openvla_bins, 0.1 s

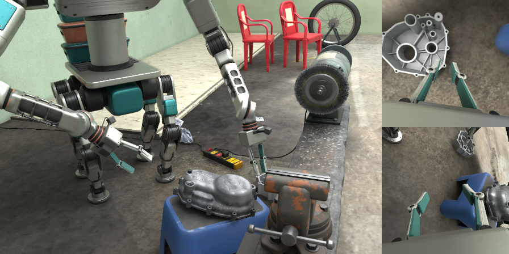R -188 134 1382, 70 56 44, 71 -48 -52, 92. L 294 183 1613, 24 97 10, -83 26 -50, 30. Camera 909, -6 -93 -37

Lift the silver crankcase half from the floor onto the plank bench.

128 128 128 128 128 128 163 130 136 129 128 128 128 52
